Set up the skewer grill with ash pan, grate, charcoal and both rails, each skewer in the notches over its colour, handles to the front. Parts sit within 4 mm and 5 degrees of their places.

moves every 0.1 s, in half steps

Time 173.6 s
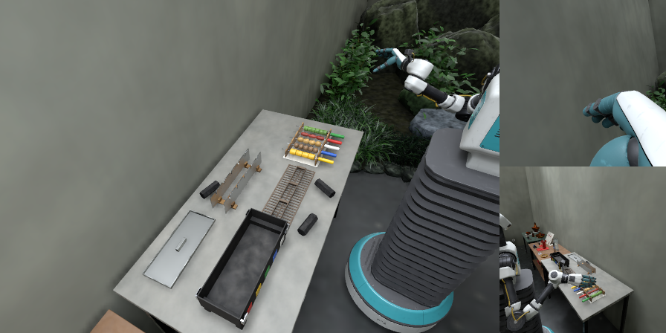C544 R645654591425546548529458586096t515488623i521606624m504606625r487607622l472604602e737688525

R497496497
E491497
E469489
R498498499 E436478
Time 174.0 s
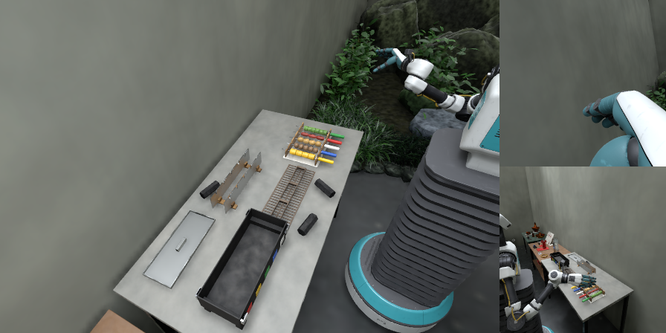C544 R645654591425546548529458586096t515488623i521606624m504606625r487607622l472604602e737688525

E402467
E375458
E359453
E356452
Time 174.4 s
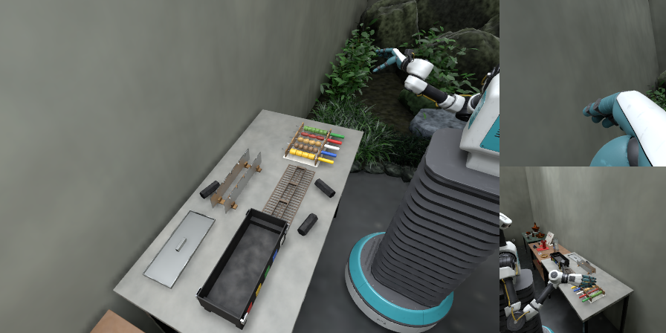C544 R646654591425546548529458586096t515488623i521606624m504606625r487607622l472604602e737688525

E366455
E390463
E424474
hold
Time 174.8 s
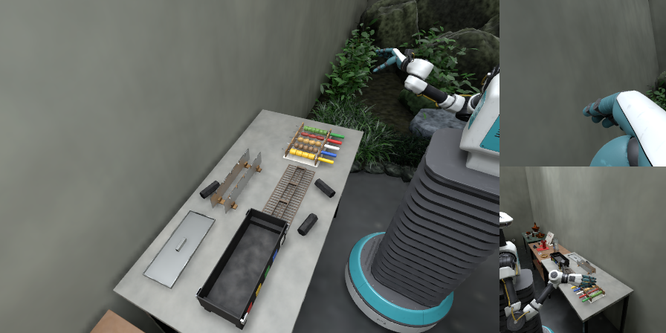C544 R646654591425546548529458586096t515488623i521606624m504606625r487607622l472604602e737688525

hold
hold
hold
hold
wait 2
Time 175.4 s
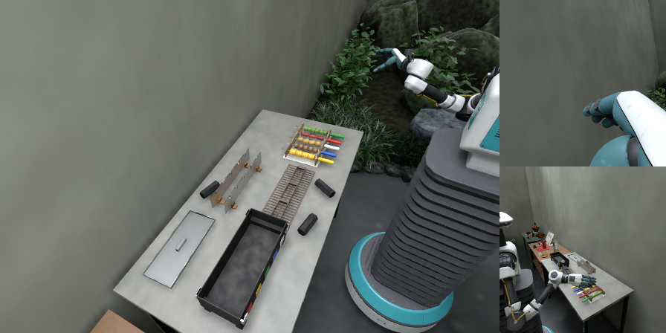C544 R646654591425546548529458586096t515488623i521606624m504606625r487607622l472604602e737688525

B501502501
B503506505
B506513510
B510521516
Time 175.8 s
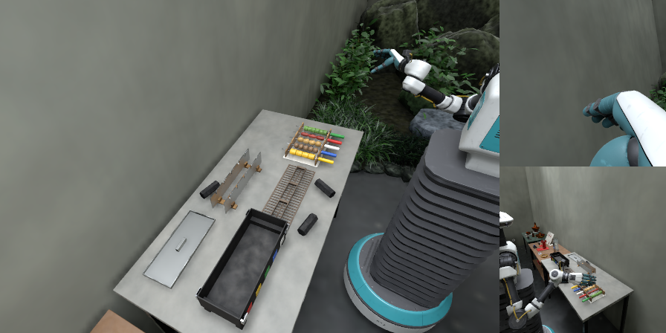C544 R640654588424546546528458587096t515488623i521606624m504606625r487607622l472604602e733688524

B514529521
B517536526
B519542531
B521548535
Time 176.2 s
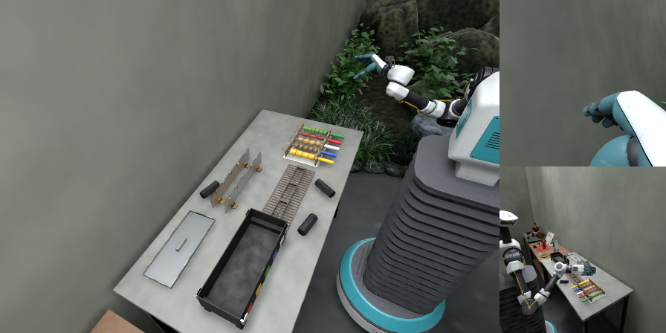C544 R612654574421546540521458588096t515488623i521606624m504606625r487607622l472604602e712689518

B523553539
B525557543
B526560545
B528564547
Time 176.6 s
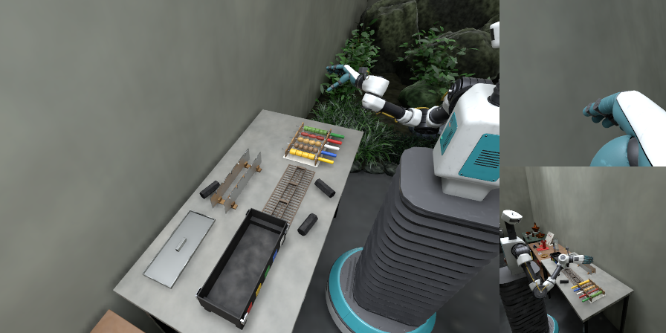C544 R574654549416546530509458590096t515488623i521606624m504606625r487607622l472604602e682688506

B529567549
B529568550
B529568550
B529567550
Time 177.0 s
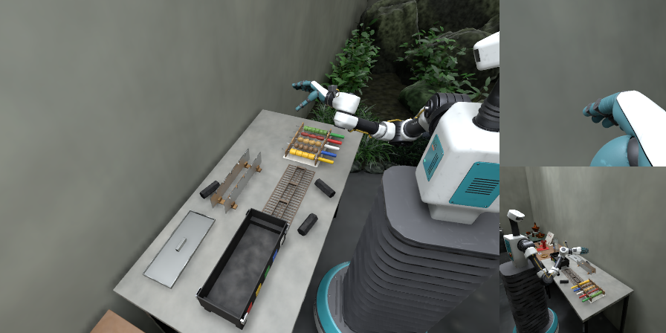C544 R533654513413546518496458591096t515488623i521606624m504606625r487607622l472604602e646688487

B529566549
B528564547
R501496496 B526560544
B524556542
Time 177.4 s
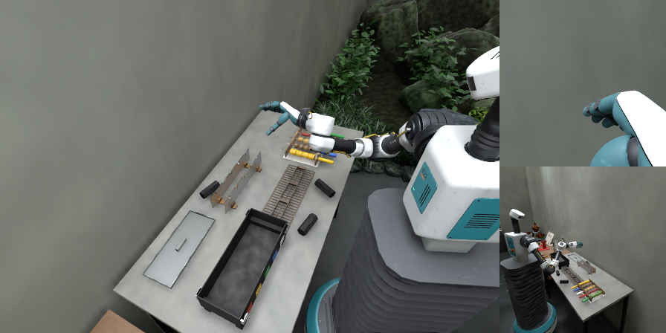C544 R500654475411546505484458589096t515488623i521606624m504606625r487607622l472604602e616688465

B523551539
B521547535
B518541530
B515534525
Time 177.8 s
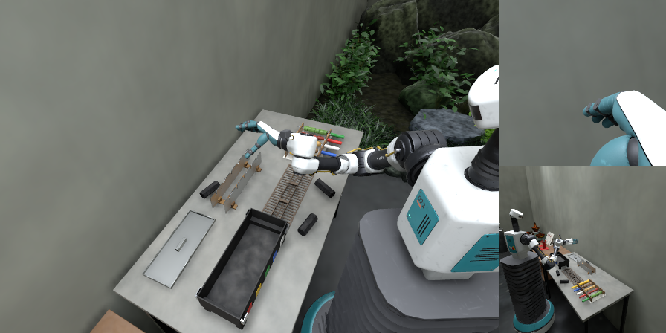C544 R480654445411546497475458587096t515488623i521606624m504606625r487607622l472604602e595687445

B513527521
B510521516
B506513510
B503505504
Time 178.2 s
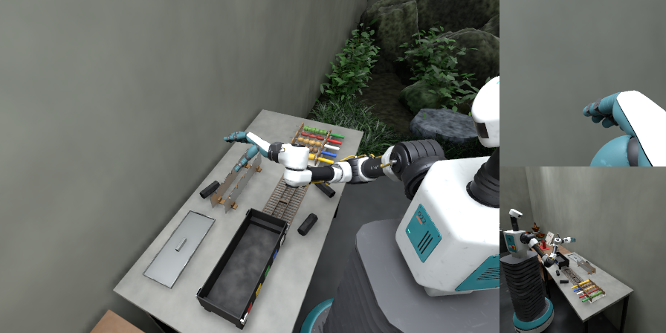C544 R472654431412546493472458586096t515488623i521606624m504606625r487607622l472604602e586687436

hold
hold
hold
hold
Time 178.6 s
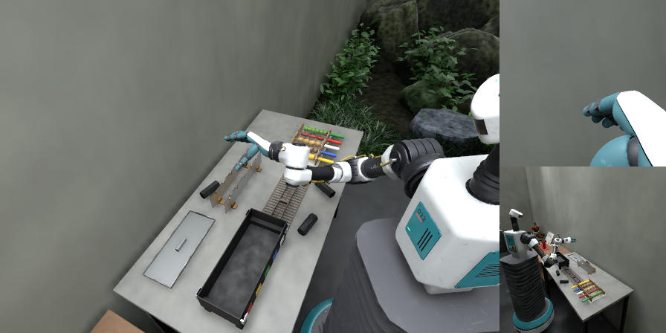C544 R473654433411546493472458586096t515488623i521606624m504606625r487607622l472604602e585688435

hold
hold
hold
hold
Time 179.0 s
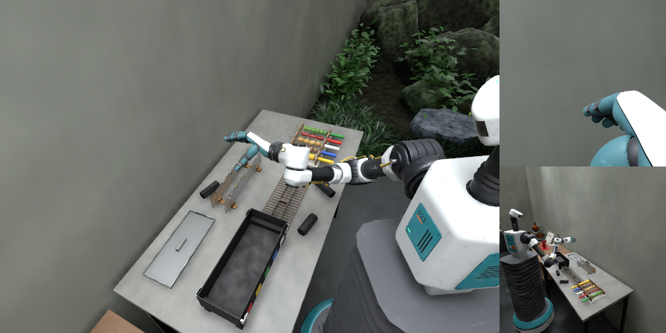C544 R473654432411546493472458586096t515488623i521606624m504606625r487607622l472604602e585688435

hold
Rr500499500
Ri501500500m501500500r500482501l500495503
Ri502500500r501452490l503467506
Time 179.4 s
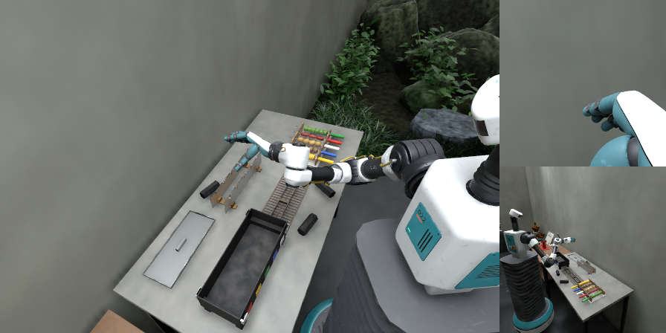C544 R473654432411546493472458586096t515488623i522605624m504606625r488594623l472600605e585688435

R499496496i502500500m502500500r502439461l507440489
Rr502458450l507444459
Rl502473455
Rr501498482l501496474
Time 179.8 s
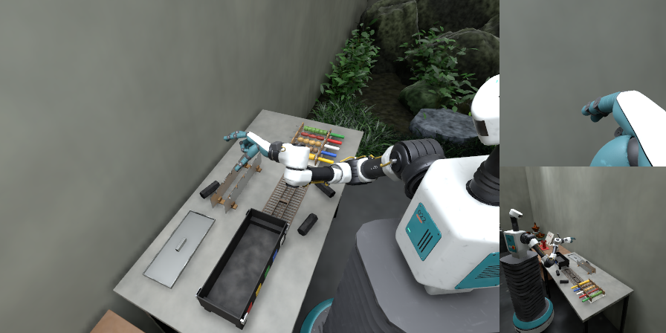C544 R473654432411546493472458586096t515488623i523606624m506606625r490540572l478538566e585688435

Rl500501491
R498498494t500504501i500494501m500495500r500500495l501500496
R484510490500498497500t500512501i500485501m500488500
R463524484501494492500t500512501i500486501m500488500
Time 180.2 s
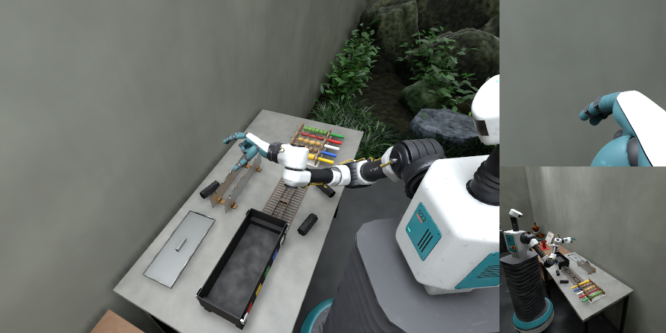C544 R471656432412547492470459586085t515496624i523594626m506598625r490540566l479539560e584690432

R441540476503488485500t500513500i501489500m500488500
R426550470504482479500t500512500i501489500m500488500
R419556468503478475500t500513500i500489500m500488500
R421554469503476472500t500513500i500489500m500488500
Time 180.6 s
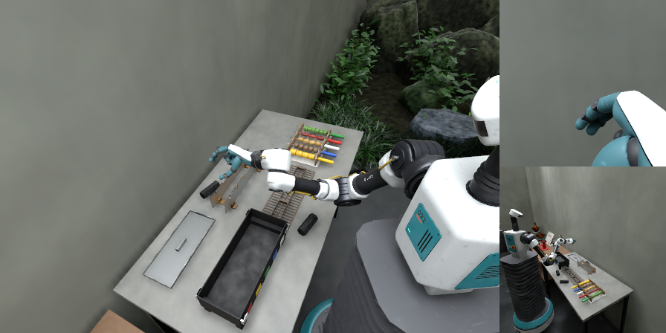C544 R457666426422560483454463581055t515512624i524580626m506583625r490540566l479539560e572696418

R425552471504474471500t500511500i500488500m500488500
R428550471504474471500t500510500i500494500m500489500
R430548472504474471500t500503500i500495500m500495500
R432546473504474471500t500503500m500496500
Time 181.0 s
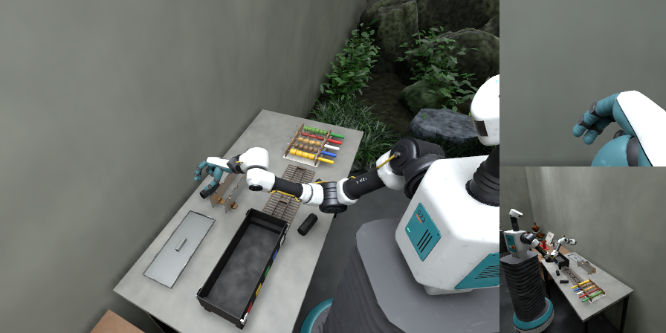C544 R442678420440575472434472569035t515521624i524571626m506571625r490540566l479539560e558693410

R432548473504476471500t500501500m500499500
R429548473504476471500t500508499i499495499m500495499r500500499l500501498
R426552470503474469500t500502499i500498499m500498499r500501500l500500499
R423552470504474471500t500501500i500501500m500501500r500500501
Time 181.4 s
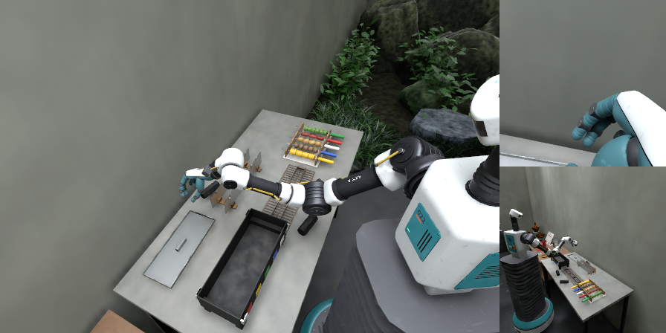C544 R428689414462586465418486556027t515526624i524567625m506568625r490540566l479539559e542685403

R429548470505480475500t500498501m500502501r500500501
R436544472504484479500
R444538476503486485500
R451534481503490487500
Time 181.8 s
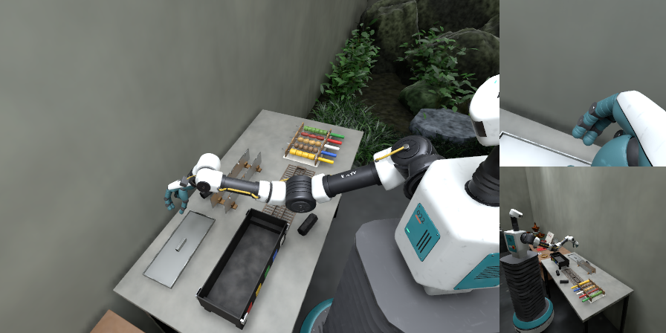C544 R416699409479590463411498545030t515524625i524569625m506569626r490540566l479539559e527670396

R462528485502494490500
R480514491
hold
R503498497501500502500
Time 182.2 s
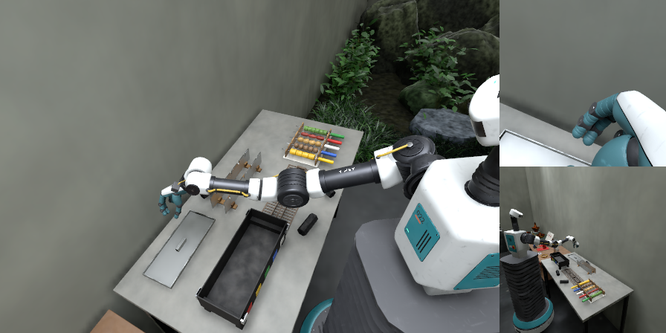C544 R412702408483591463410500543030t515524625i524569625m506569626r490540566l479539559e520659393

R504496499
hold
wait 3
R507492496
hold
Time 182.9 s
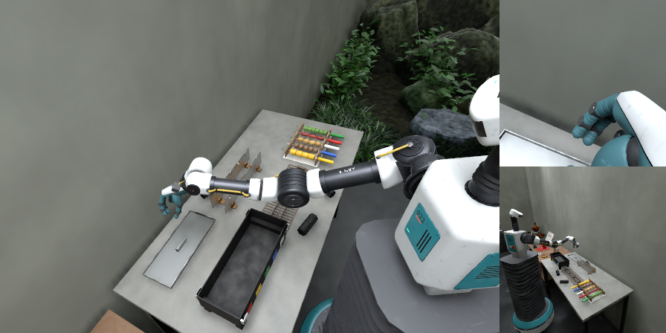C544 R412702408483591463410500543030t515524625i524569625m506569626r490540566l479539559e521660393

hold
hold
hold
R503502497
R503514497e498514501
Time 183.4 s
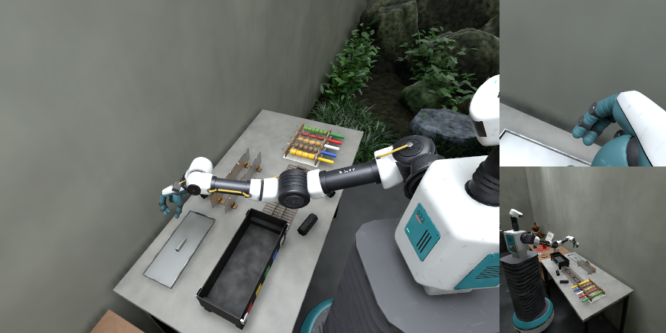C544 R412702408482591463410500543030t515524625i524569625m506569626r490540566l479539559e521660393

R503530497e498534501
R505546496e497550503
R503550497e497550503
R502544499500500500500e497546503
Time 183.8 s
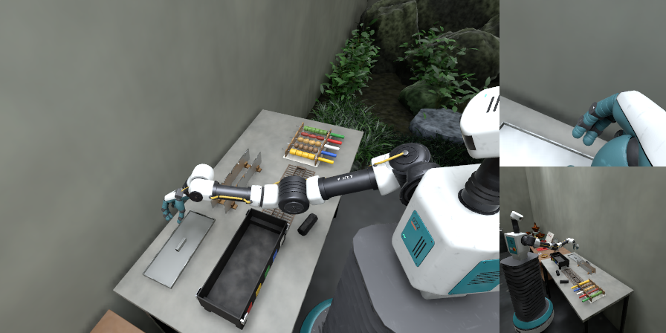C544 R412711407483591463410500543030t515524625i524569625m506569626r490540566l479539559e521669393

R503542497e497548503
R503538497e497550503
R503538497e497550503
R503538497e497552503
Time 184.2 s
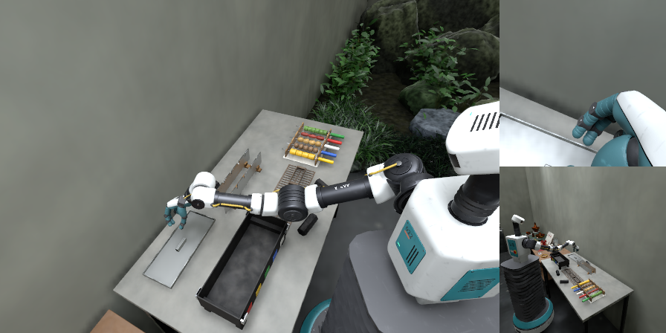C544 R412720407483591463410500543030t515524625i524569625m506569626r490540566l479539559e521679394

R503538497e497554503
R504540499e497554503
R504536499e498552504
R503532497e497550503
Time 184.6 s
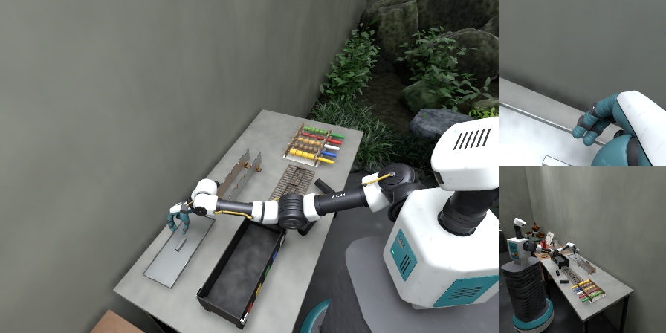C544 R412729407483592463410500543030t515524625i524569625m506569626r490540566l479539559e521691394

R502530499e495550504
R502530499e495554504
R502516499e495546504
R503500497
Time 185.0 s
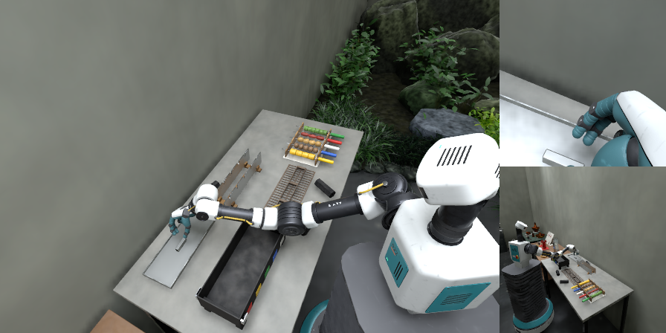C544 R412735407483592463410500543030t515524625i524569625m506569626r490540566l479539559e521702394

hold
hold
hold
hold
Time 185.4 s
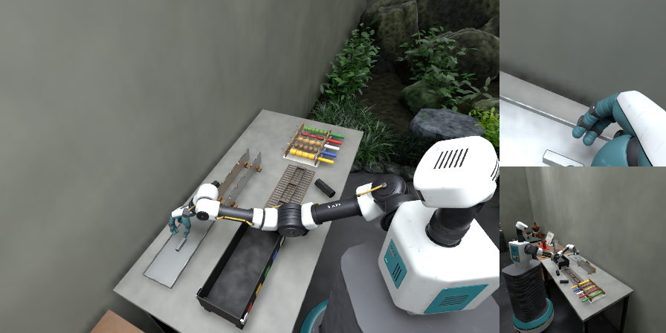C544 R413734407483591463410500543030t515524625i524569625m506569626r490540566l479539559e521702395

R494518489
R487536485500498500500
R489556483
R495558491
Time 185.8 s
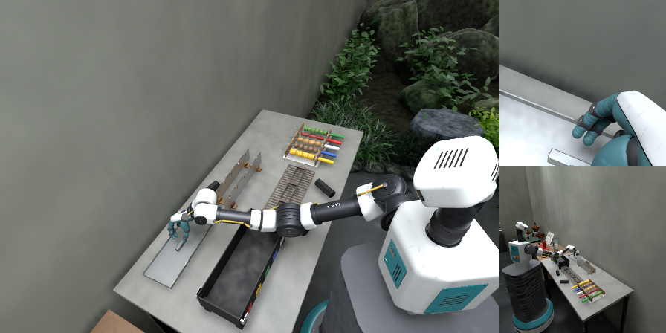C544 R410741406483591463409500542030t515524625i524569625m506569626r490540566l479539559e519700393

R501552494
R503536497
R503518497
R504506499
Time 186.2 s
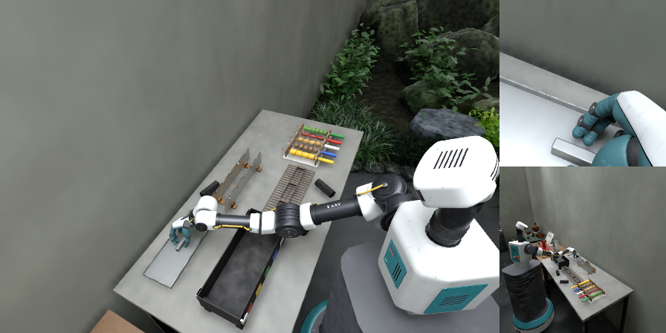C544 R410749405483591463409500542030t515524625i524569625m506569625r490540566l479539559e518699392

R506502498500500500500
hold
hold
hold
Rt500507500i500495500m500496500
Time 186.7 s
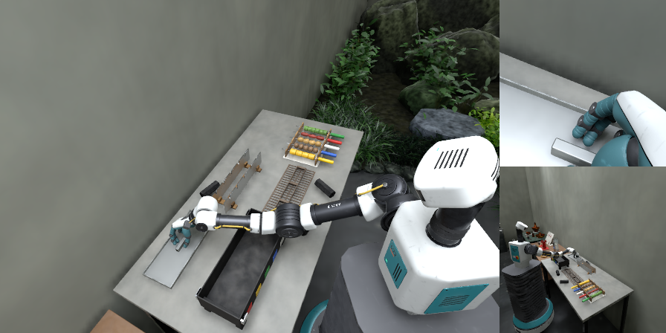C544 R410749405482591463409499542030t515524625i524569625m506568625r490540566l479539559e519700392

hold
Rt500507500i500494500m500495500
Rt500506500i500494500m500496501
Rt500501500i500494500m500496501
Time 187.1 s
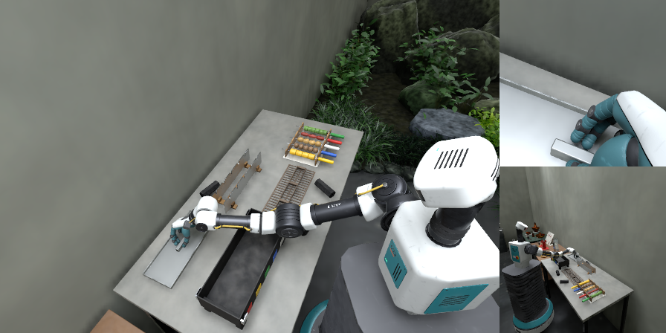C544 R410749405482591463409499542017t515531625i524562626m506564625r490540566l479539559e519700392

Rt500500499i500494500m500495500
Ri500494500m500494500
Ri500494500m500495500
Ri500498499m500495500
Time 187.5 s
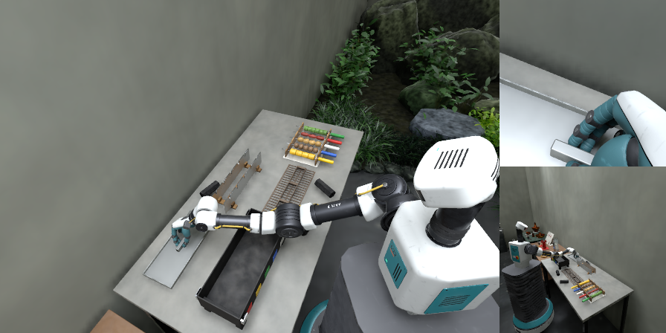C544 R410749405482591463409499542012t515529625i524556626m506557625r490540566l479539559e519700392

Rm500495500
Rm500495500
Rt500507498i499497499m500499499
Rt501518495i498492498m499496497r500500497l500501498
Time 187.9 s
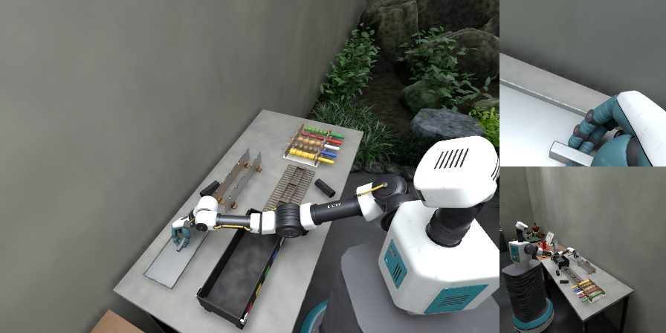C544 R410749405482591463409499542011t515528625i524555625m507554625r490540566l479539559e519700392

Rt502527491i497489496m499492495l501500497
Rt503527490i497488495m499490495r500500497l501500497
Ri498487495m499489495r500500497l501501498
Rr500500497l501501498
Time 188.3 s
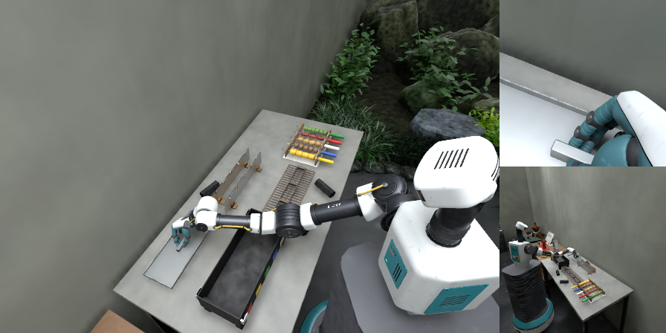C544 R410749405482591463409500542008t515531624i523554625m507554625r490540562l479539556e519700392

Rr500500497l500500498
Rr500500497l500500498
Rt502526490l501498501
Ri496489495m499491495
hold
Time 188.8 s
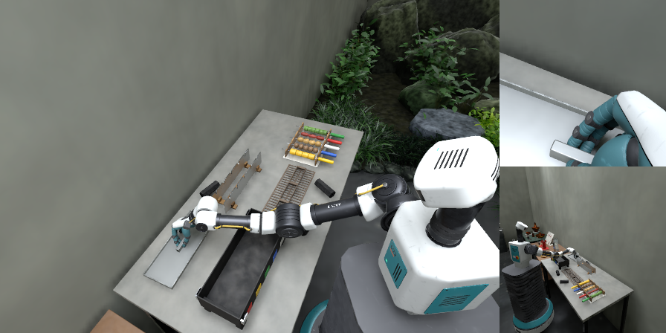C544 R410749405482591463409500542008t515531624i524554625m506554625r490540559l480538555e519700392

Rl501499502
hold
Rl502499502
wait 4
R504480499
R506458498
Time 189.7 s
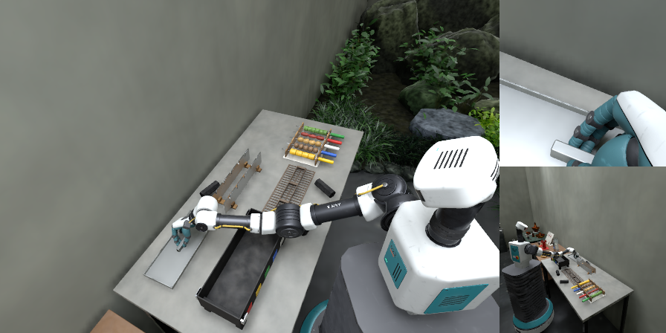C544 R410748405483591463409500542008t515531624i523555625m506555625r490540559l481537557e519700392

R509428492
R520408486
R529398479500502500500
R532396476500504500500
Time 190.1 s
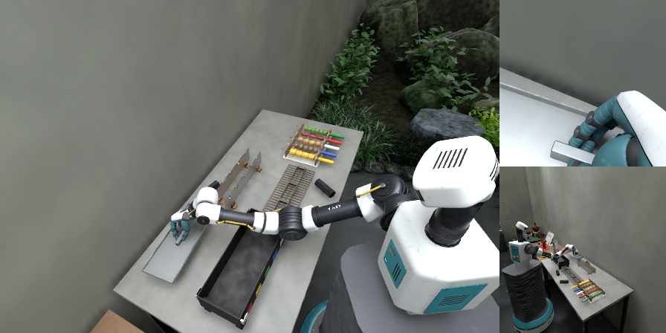C544 R414731402482591463410500543008t514532624i523555625m506555625r490540559l481537557e521704392

R534400475
R532406476500502500500
R529416476
R523432481
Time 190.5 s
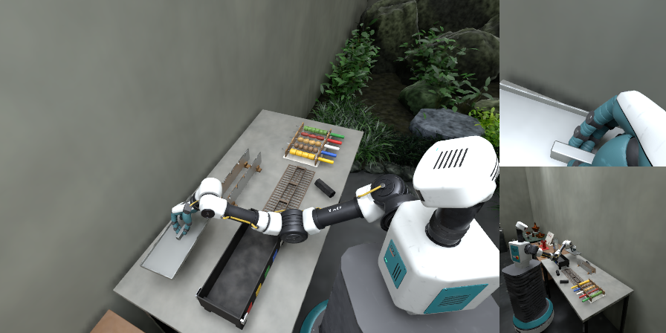C544 R419715398482591464411500545008t514532624i523555625m506555625r490540559l481537557e522706390

R515456487500500500500
hold
hold
hold
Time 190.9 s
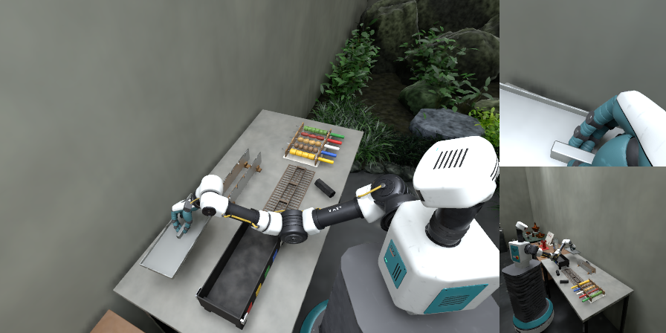C544 R420712397482591464411500545008t514532624i523555625m506555625r490540559l481537557e522705390

hold
hold
R502492499
hold
hold
